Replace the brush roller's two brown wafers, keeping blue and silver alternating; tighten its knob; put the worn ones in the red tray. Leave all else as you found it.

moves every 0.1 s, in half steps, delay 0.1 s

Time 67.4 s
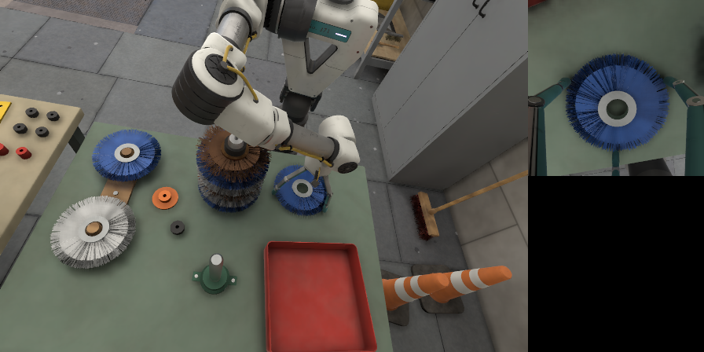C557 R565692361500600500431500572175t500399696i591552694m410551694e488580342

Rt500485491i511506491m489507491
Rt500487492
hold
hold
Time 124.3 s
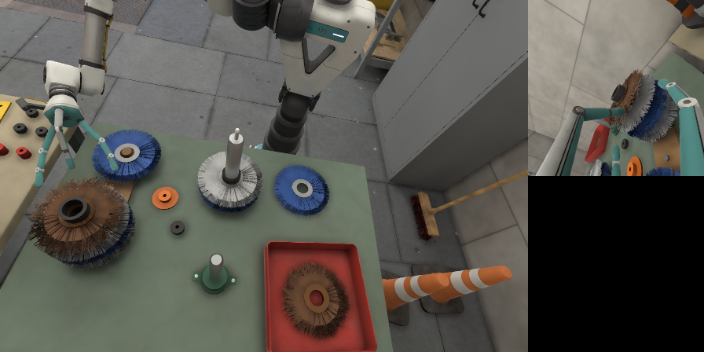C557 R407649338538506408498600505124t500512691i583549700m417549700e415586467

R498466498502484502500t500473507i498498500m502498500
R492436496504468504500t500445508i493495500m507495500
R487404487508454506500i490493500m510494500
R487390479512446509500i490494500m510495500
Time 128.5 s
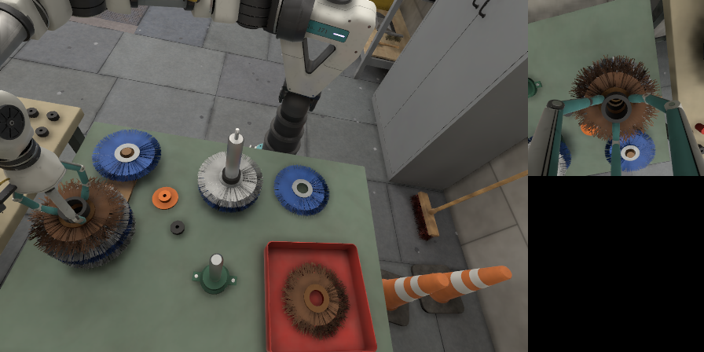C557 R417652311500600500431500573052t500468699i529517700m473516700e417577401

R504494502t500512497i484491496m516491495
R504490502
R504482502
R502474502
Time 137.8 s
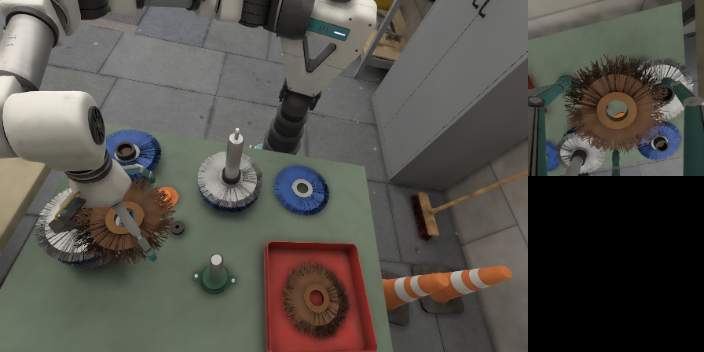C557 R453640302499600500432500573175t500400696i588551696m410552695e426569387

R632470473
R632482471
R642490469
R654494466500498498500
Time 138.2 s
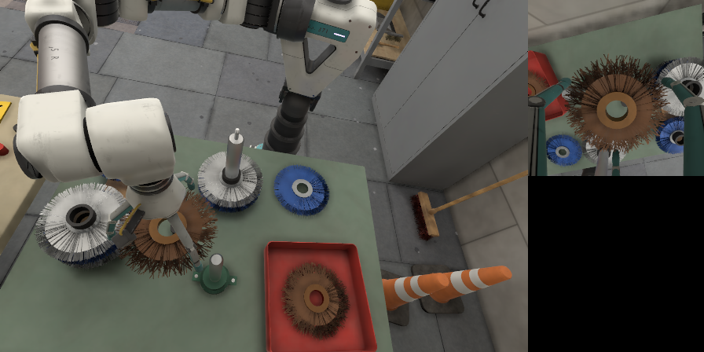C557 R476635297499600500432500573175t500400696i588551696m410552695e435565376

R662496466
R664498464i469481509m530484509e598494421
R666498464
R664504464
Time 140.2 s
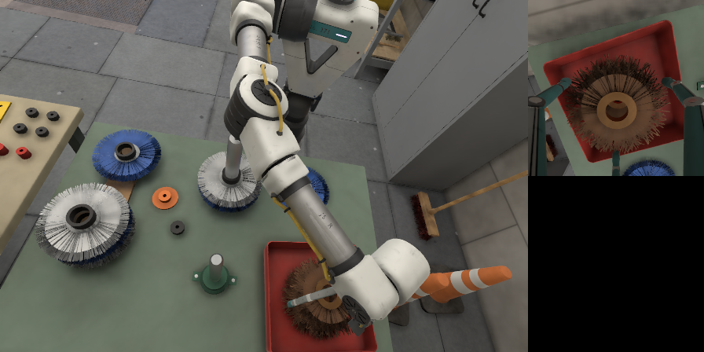C557 R570673274500600500431500572175t500400696i588551696m411552695e510587340

hold
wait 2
R500498504
hold
hold
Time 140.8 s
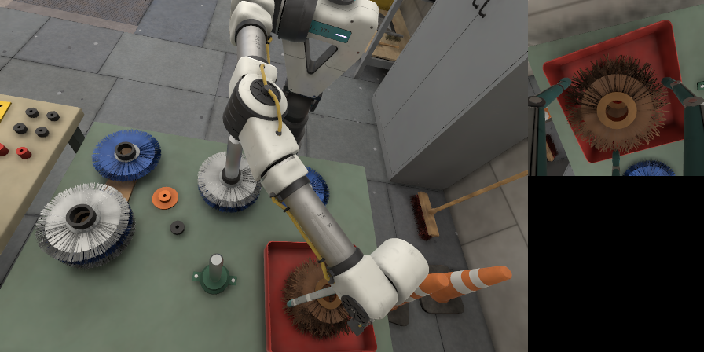C557 R570673275500600500431500572175t500400696i588551696m411552695e509587340

hold
hold
R502520502
R502544500
R502564500
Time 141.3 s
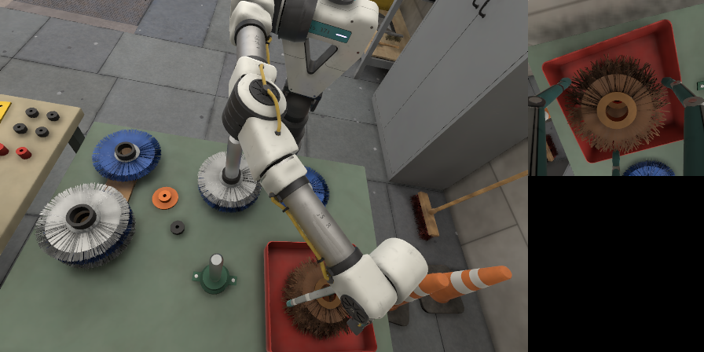C557 R569673275500600500431500572175t500400696i588551696m411552695e509588340

R500570498
R500564500
R500552500
R502532502
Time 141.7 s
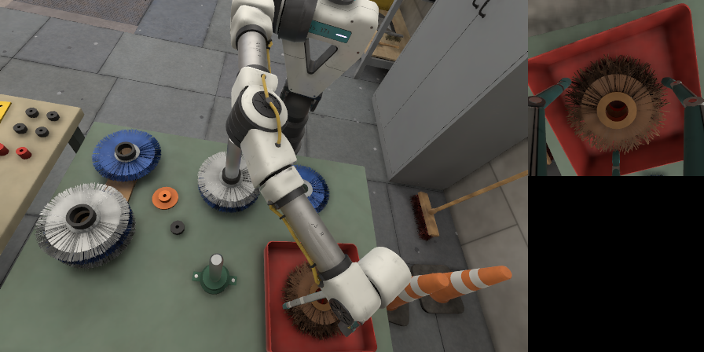C557 R569685274500600500431500572175t500400696i588551696m411552695e511594341

hold
hold
hold
R500498502
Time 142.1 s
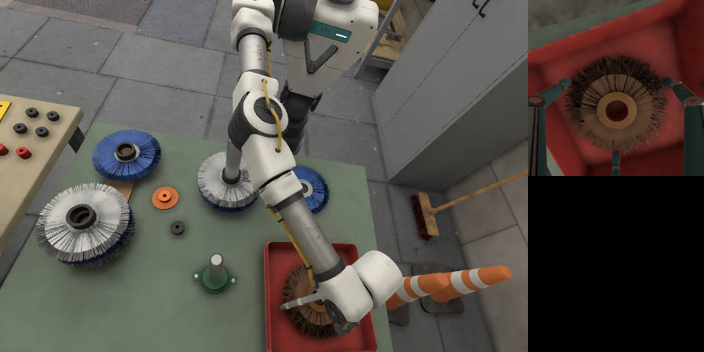C557 R569689274500600500431500572175t500400696i588551696m411552695e512597341

hold
Rm529484508
Rt500516505i476486508m522488507
R502498502500502502500t500505502i492495503m507496503
Rt500499500i501500500m499500500
R502500502t500499499i501501499m499501499
R502496502500500500500t500498499i501501499m499501499
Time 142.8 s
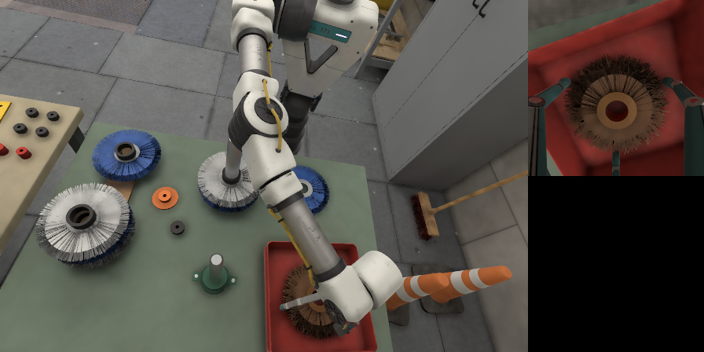C557 R569689274500600500431500573175t500398696i589552696m409552695e513597341

R502468502t500498498i501501498m499501498
R500436502t500494496i506503495m495503496
R496406506t500489493i510505492m492505493
R487392511t500490494m493504494
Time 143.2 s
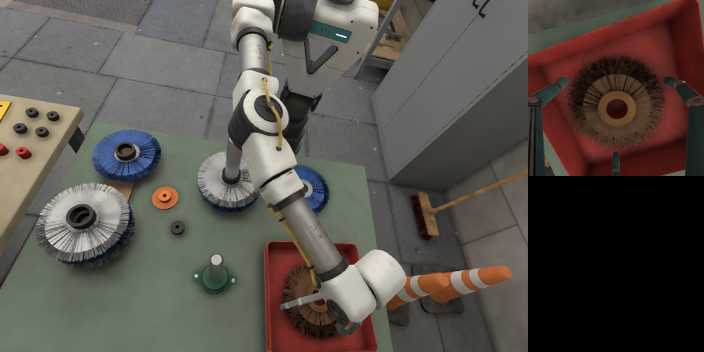C557 R569685274500600500431500573175t500395693i591553693m407554692e512595341

R469392526t500494496e438428499
R446396539
R425396554t500499499
R411392562
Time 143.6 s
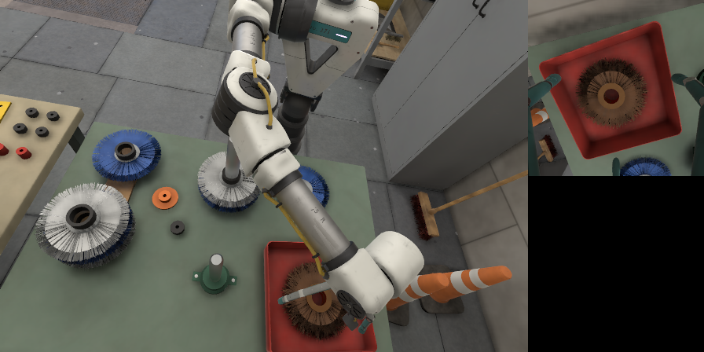C557 R565668277500600499431500573175t500385687i600557687m400558687e502583341

R404388567
R402388569
R400390571
R400394573
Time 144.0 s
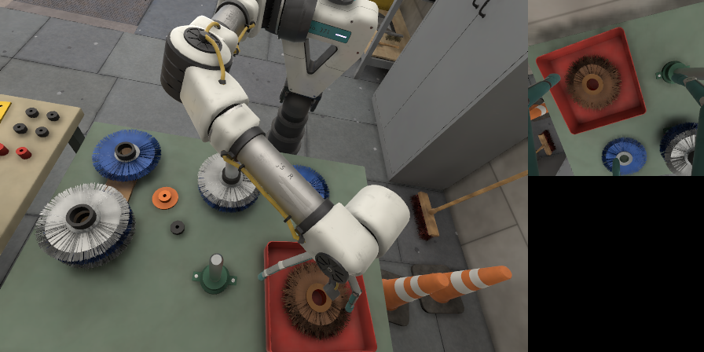C557 R549651287500600499431501573175t500384687i600558687m400558687e481570345

R396400575
R392408579
R386416580e392456579
R384420582e391464587
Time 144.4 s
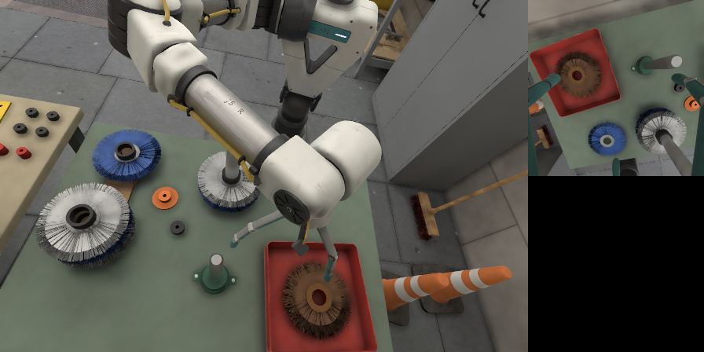C557 R532634299500600499431501573175t500384687i600558687m400558687e462561355

R384424584
R384424582
R384428582
R388434578
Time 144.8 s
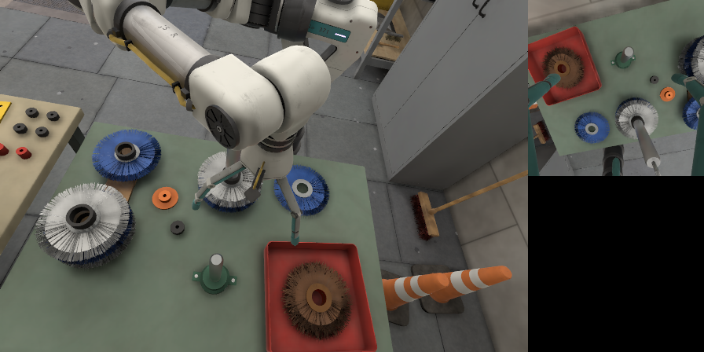C557 R512621313500600499431501573175t500384687i600558687m400558687e444556371

R396452575
R406474567e434512587
R421500558e444516577
R431522551
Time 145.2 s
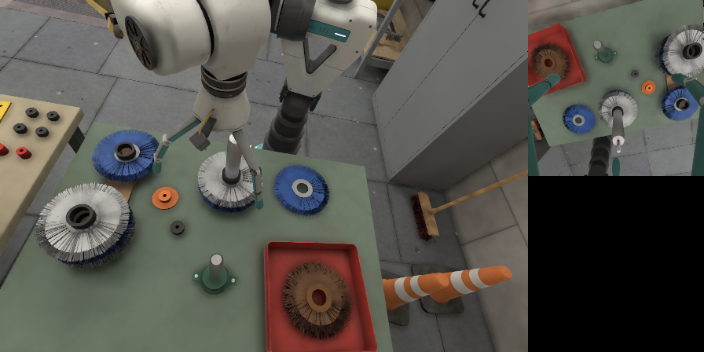C557 R493613325500600499431501573175t500384687i600558687m400558687e430556386

R429548552
R419570558
R409586565
R400596569
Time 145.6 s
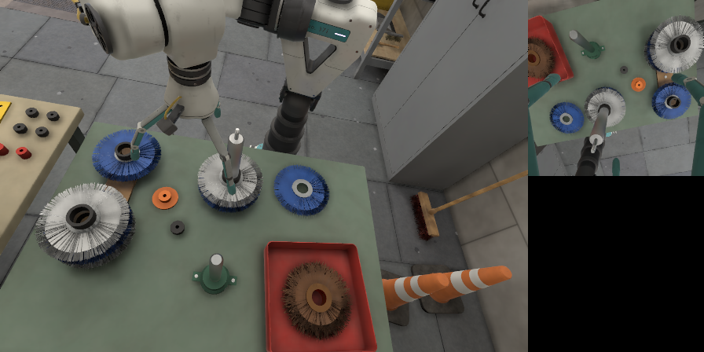C557 R481619334500600500431500573175t500384687i600558687m400558687e422561399

R398598571
R398600573
R398598573
R398598573
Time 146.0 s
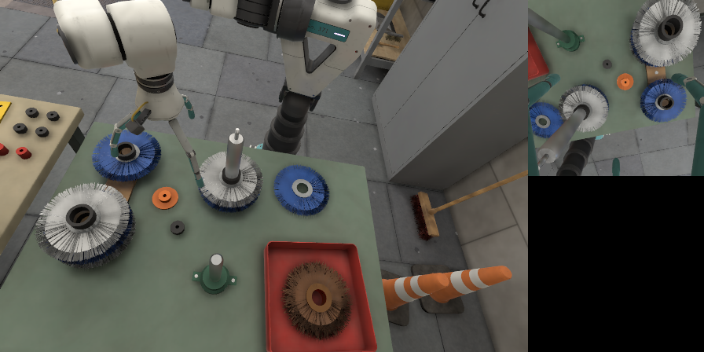C557 R463636345500600500431500573175t500384687i600558687m400558687e413573418

R398598575
R398600575
R398600573
R398598571
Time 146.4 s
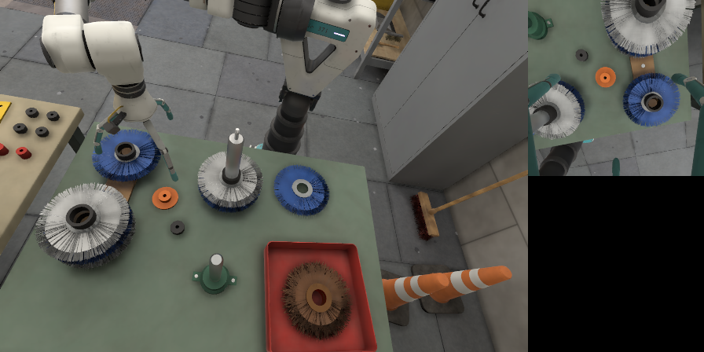C557 R446653357500600500431500573175t500384687i600558687m400558687e410583439

R402594569
R409592565e518528587
R427594552e515522563
R448596537e510518537
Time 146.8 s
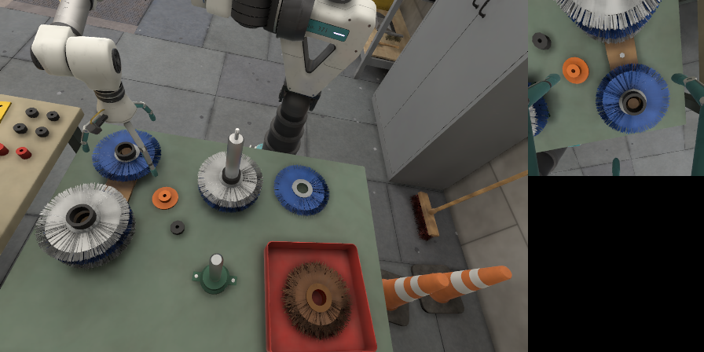C557 R429669369501600500431500573175t500384687i600558687m400558687e412588456

R473584523
R489568511
R498542506
hold
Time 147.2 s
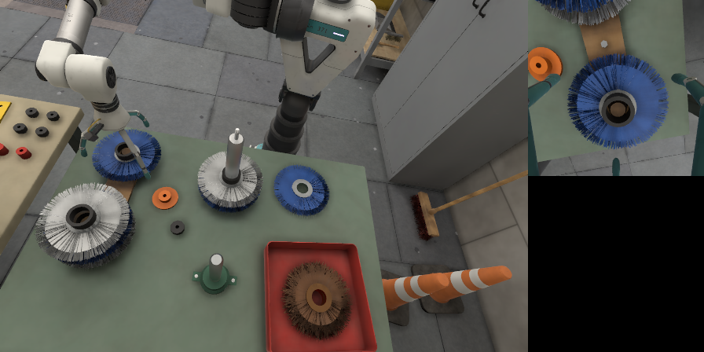C557 R422684373500600500431500573175t500384687i600558687m400558687e413590460

R502504500
hold
hold
hold
hold
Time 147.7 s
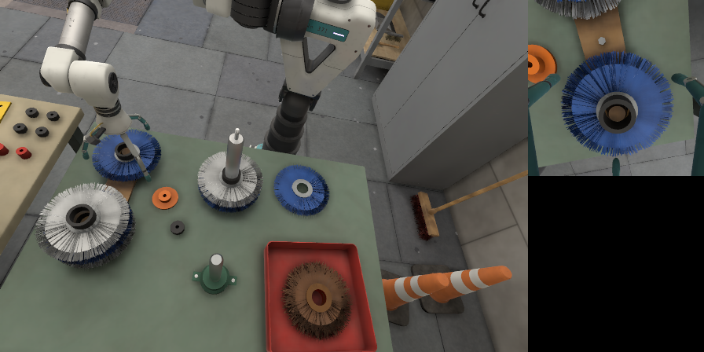C557 R422687373500600500431500573175t500384687i600558687m400558687e413590459

R504496500
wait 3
Rt500502502i497499502m502499502
Rt500505504i495498504m504497504
R502498500t500505504
Rt500506504i496498504m504497504
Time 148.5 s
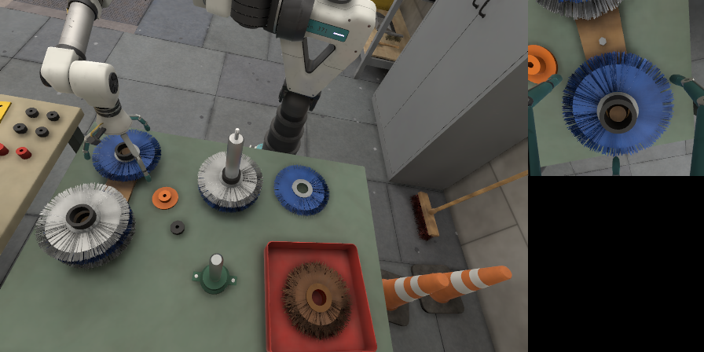C557 R422687373500600500431500573175t500388690i597556689m403556689e413590459

Rt500505504i496497504m504498504
Rt500505504i496497504m505498504
Rt500505503i495497504m506497504
Rt500507504i494497504m506496504
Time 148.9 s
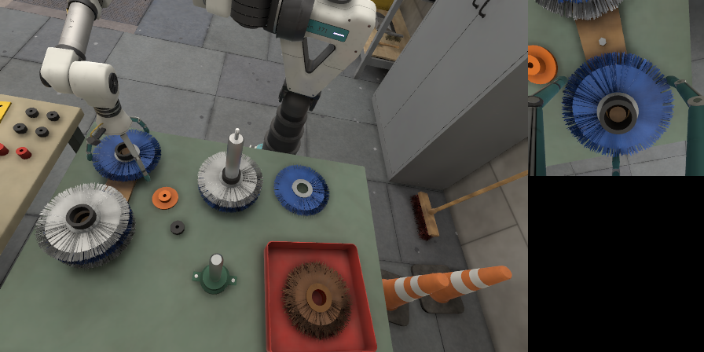C557 R422687373500600500431500573175t500394695i593553694m408553694e413590459

Rt500506504i498499501m505497504
Rt500501500i496497502m502499501
Rt500508502i485491506m513493505
Rt500517504i474485509m523486507
Rt500524507i466481510m531482509
Rt500523506
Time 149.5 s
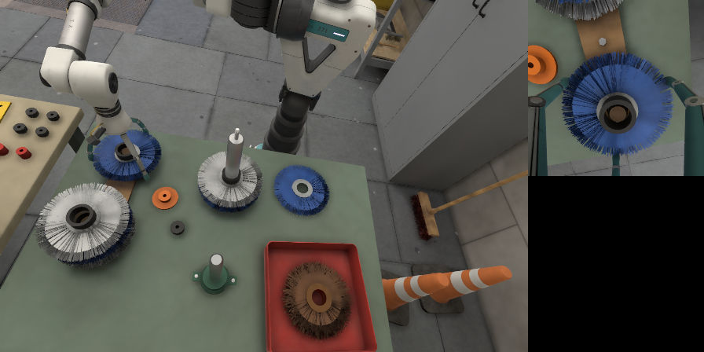C557 R422687373500600500431500573175t500399696i590552695m412551696e413590459

R502498500
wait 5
R502494502
R504488502
R504478502
R504466500
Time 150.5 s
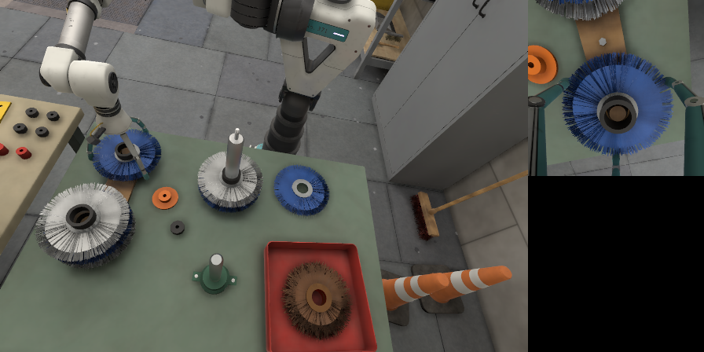C557 R422686373500600500431500573175t500400696i589552695m412551696e413590459

R502448498
R502428496
R501406484
R502390468m530484508
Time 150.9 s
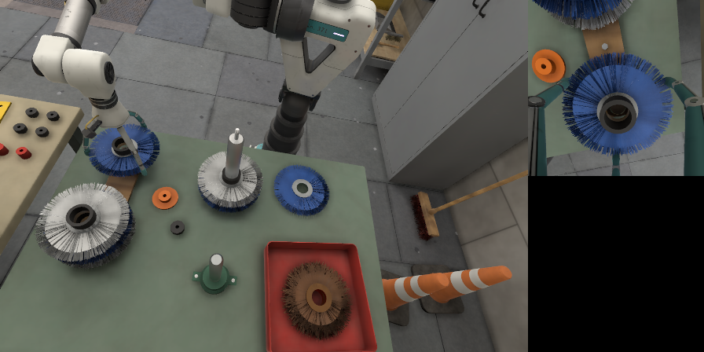C557 R422678373500600500431500573175t500400696i589552695m412551696e413590460

R499390444
R498398422
R495416398
R496434380
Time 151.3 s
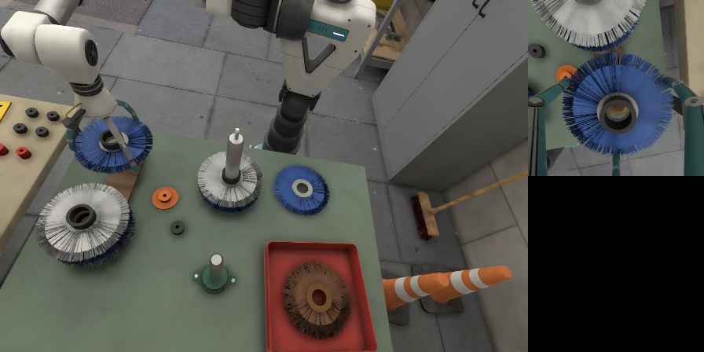C557 R422661363500600500431500573175t500400696i590552695m412551696e412588453

R495454364e495460366
R493468355e503456358
R491476351e515462357
R491482353e523470359
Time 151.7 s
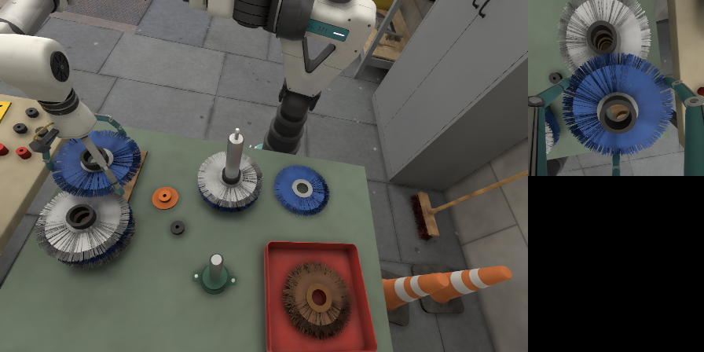C557 R420654340501600501431500573175t500400696i590552695m412551696e410581432

R495486368
R496492388
R496506412
R497520432
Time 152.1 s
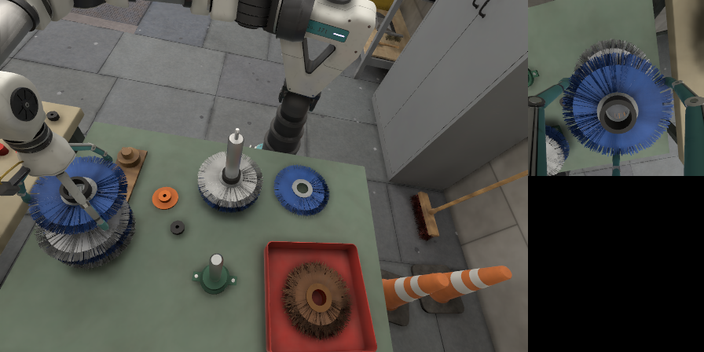C557 R419652319500600501431500573175t500400696i590552695m412551696e415577410

R500532456
R501536478
R502526492
hold
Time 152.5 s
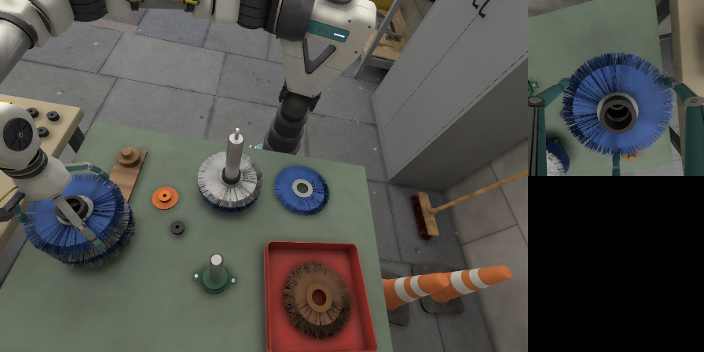C557 R418658311500600501431500573175t500400696i590552695m412551696e418578400

hold
hold
hold
hold
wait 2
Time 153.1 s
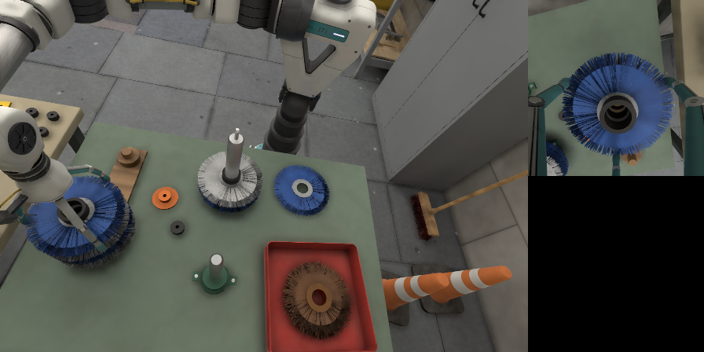C557 R418659311500600500431500573175t500400696i590552695m412551696e418579400

R502494504
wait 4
R504498502t500511503i484491506m515492505
Rt500501500i500500501m500500501
R504500502t500499499i501500499m499500499
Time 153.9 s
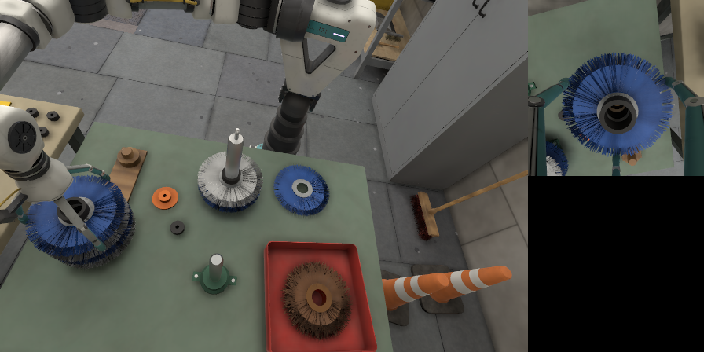C557 R418659311500600500431500573175t500400696i590552695m411552695e418579401

R502496502t500498499i501500499m499501499
R502472502t500498499i501500499m499500499
R502444502t500498498i502501498m498501498
R502420500t500490493i508505493m492504493
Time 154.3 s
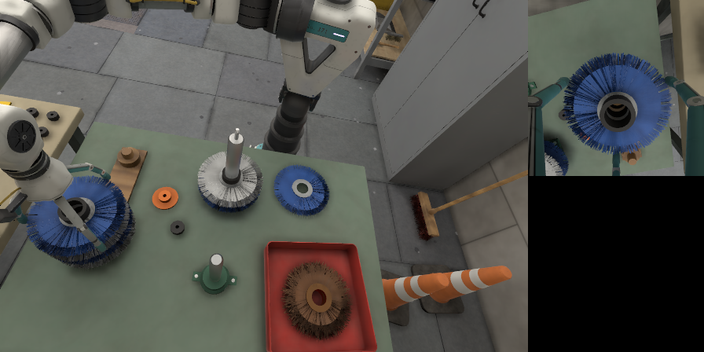C557 R418657311500600500431500573175t500397694i592553694m410553694e417579401

R504412502t500483491i512507490m487507490
R504420502t500482491i514508490m485508490
R504436502t500488495
R504458502m495503497
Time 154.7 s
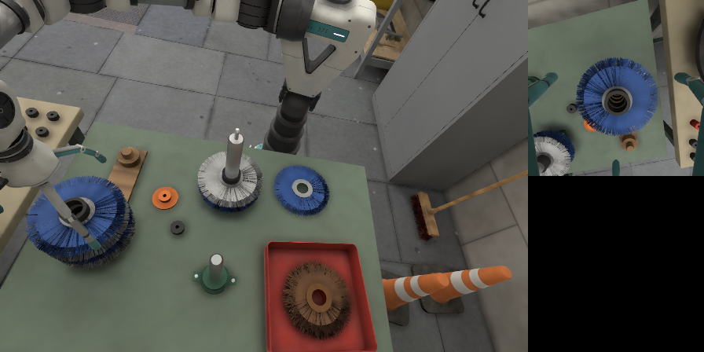C557 R418644311500600500431500573175t500379684i605561684m395560684e418575401

Rt500498499
hold
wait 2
Rt500513507i497498504m504498504
hold
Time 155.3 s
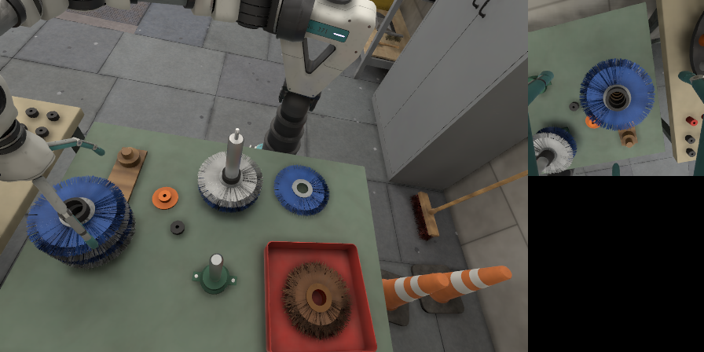C557 R418641311500600500431500573175t500375683i608562682m393562682e418573401

Rt500514507i496498504m504498504
Rt500514506i494496505m504497504
Rt500514505i493496505m505497504
Rt500514505i493496505m506497505
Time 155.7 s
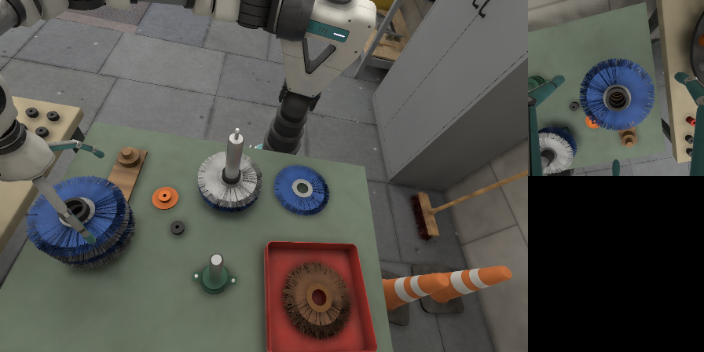C557 R418641311500600500431500573175t500393692i603560687m397560687e418573401

Rt500514505i492496505m507496505
Rt500514504i492496505m507496505
Rt500515504i492496505m508495505
Rt500515503i492495505m508495505
